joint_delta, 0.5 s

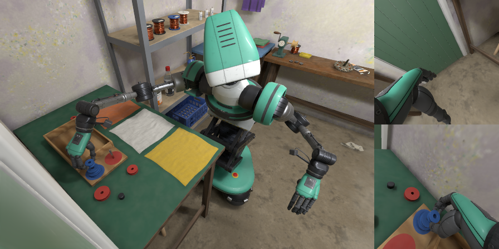R joints 104 36 -54 57 65 -74 1, 772 -281 865, 1 0 -100, 97 23 1, 25, tips 15 26 124, 23 68 125, 6 66 125, -10 43 56, -22 42 51. L joints -27 19 63 137 68 -75 -20, 311 459 685, 0 0 -100, -100 0 0, 96, tips 15 12 123, 21 -106 124, 4 -106 125, -13 -107 122, -28 -104 102. Torso joints 77. Base. Camera 895 311 1488, -59 -44 -68, -59 81 -1

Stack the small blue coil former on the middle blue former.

R490502500503498508500485t501522493i499489497m500490496r500500500l501500500 B500500500
